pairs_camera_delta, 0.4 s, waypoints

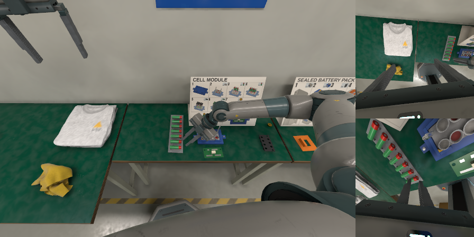R 44 121 739, -53 59 61, 63 76 -18, 24. L -379 -204 449, 0 61 79, 98 -17 13, 128. Base. Camera 1533, 0 -61 -79

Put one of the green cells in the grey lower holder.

R: position x=-39 y=+17 z=+5 rotation rx=-10.3 ry=+18.2 rz=+28.3 | L: position x=+0 y=+0 z=+0 rotation rx=+0.1 ry=+0.0 rz=+0.0 | base forward=+0 left=+0 turn_left=+0.0
